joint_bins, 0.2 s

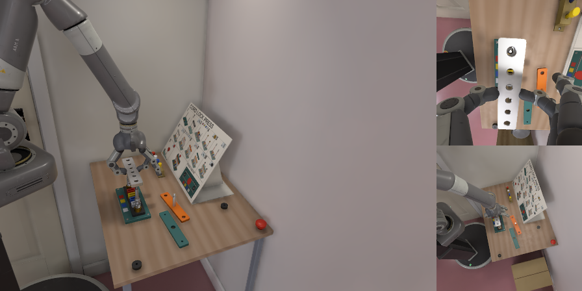R joints 13 16 -14 137 -1 32 -11, 383 -160 933, 0 -1 -100, 86 -50 1, 35, tips 0 -31 158, 30 95 176, 0 27 159, -30 94 176. Torso joints 789. Base. Camera -228 -884 1543, 77 45 -46, 54 -84 9

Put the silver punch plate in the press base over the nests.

126 130 127 128 126 127 131 34 128 128 128 128 128 128 128 128 128 128 128 128 128 128 128 128
